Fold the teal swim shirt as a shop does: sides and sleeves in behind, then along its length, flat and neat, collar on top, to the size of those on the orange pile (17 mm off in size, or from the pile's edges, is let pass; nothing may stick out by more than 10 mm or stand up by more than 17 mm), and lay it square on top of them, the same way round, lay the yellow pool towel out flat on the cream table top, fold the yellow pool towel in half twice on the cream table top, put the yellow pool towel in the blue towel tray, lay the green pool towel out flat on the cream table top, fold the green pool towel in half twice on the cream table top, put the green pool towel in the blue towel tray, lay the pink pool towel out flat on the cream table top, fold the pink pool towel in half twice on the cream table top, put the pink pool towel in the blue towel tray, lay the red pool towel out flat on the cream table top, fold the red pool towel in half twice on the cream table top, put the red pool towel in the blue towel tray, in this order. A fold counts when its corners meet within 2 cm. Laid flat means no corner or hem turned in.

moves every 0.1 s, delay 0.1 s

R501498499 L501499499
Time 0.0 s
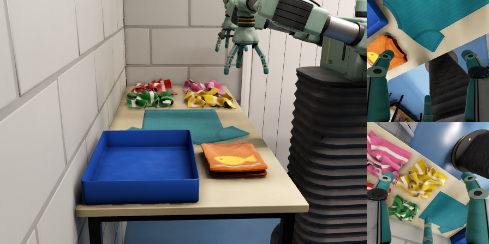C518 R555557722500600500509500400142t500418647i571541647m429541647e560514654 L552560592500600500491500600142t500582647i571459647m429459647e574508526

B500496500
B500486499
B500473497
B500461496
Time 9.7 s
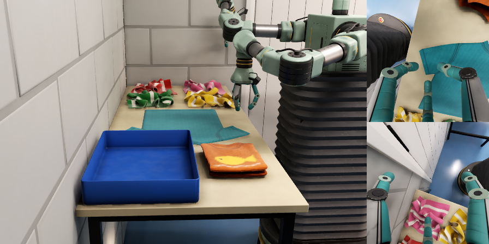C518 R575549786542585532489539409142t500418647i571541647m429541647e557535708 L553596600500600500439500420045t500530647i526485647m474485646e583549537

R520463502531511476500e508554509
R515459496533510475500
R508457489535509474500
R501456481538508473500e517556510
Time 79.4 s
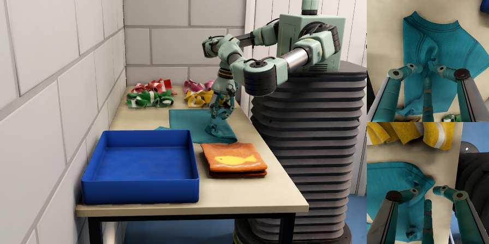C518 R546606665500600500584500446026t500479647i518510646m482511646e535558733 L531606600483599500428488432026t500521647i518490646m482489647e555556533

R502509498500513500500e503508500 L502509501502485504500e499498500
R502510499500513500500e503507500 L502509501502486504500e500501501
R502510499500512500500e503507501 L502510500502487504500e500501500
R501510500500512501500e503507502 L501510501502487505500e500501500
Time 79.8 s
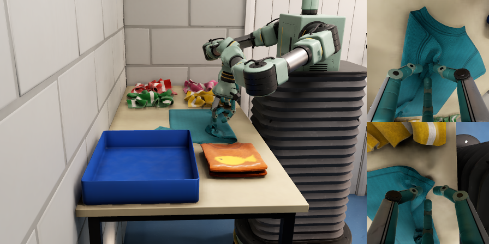C518 R547610664501600500575500434026t500479646i518510646m482511646e536561732 L531610600479598499441486420027t500521647i518489646m482489647e555556533

R501510500500511501500e503506502 L501511500502488505500e499500500
R501511500500510500500e503505503 L500510500502489505500e499501500
R501511500500509500500e503505503 L500510500502490505500e500503500
R501511500500508500500e503505503 L499509500502492504500e501504500
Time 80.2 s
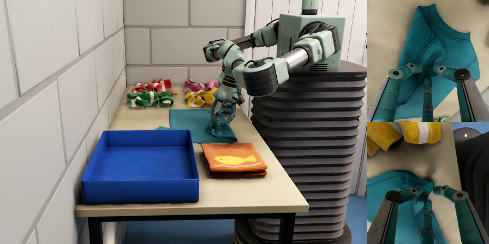C518 R547613664500600500567500425026t500479646i518510646m482511646e536563732 L531613600474597498453485413027t500521647i518489647m482489647e556556533

R501509501500506500500 L499509500502494503500
R501508501 L498507500501496502500
R501506500 L498505500
R501505500 L497504500
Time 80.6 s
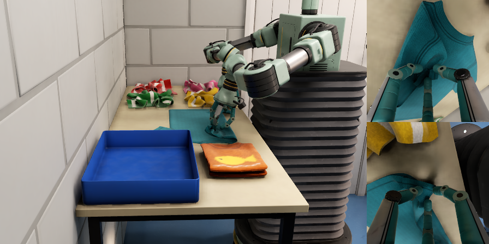C518 R547617664500600500562500421026t500479646i518510646m482511646e537565733 L530616600471596497459485410027t500521647i518489647m482489647e556558532

R501504500 L496503500
R501504500 L496502500
R501503501 L496501500
R501502501 L496500500
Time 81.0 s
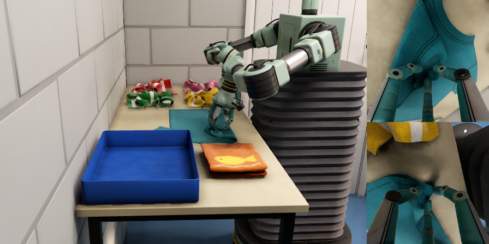C518 R547618664500600500562500421026t500479646i518510646m482511646e538566733 L529618600471596497460485410027t500521647i518489647m482489647e556558533

R501501501 L496500500
R501501500
hold
hold
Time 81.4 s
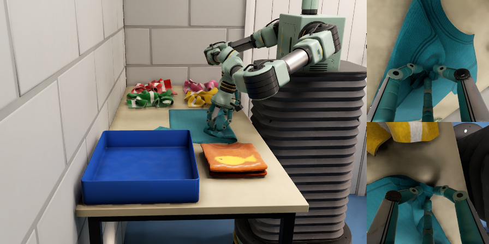C518 R547619664500600500562500421026t500479646i518510646m482511646e538566733 L527618600471596497460485410027t500521647i518489647m482489647e556559533

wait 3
Lt500494500i496502500m504503500
L501499501
Lm504503500
Lt500494500i496503500m505502500
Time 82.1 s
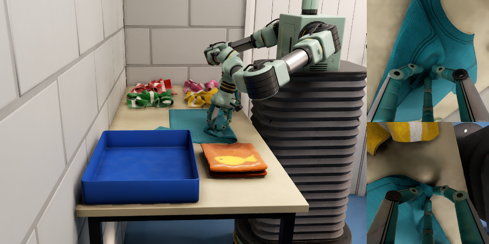C518 R547619664500600500562500421026t500479646i518510646m482511646e538567733 L527618600471596497460485410020t500517647i516491647m484491647e556559533

Lt500495500i496503500m505502500
Lt500495500i496503500m505502500
Lt500494500i495503500m505503500
Lt500494500i495502500m505503500
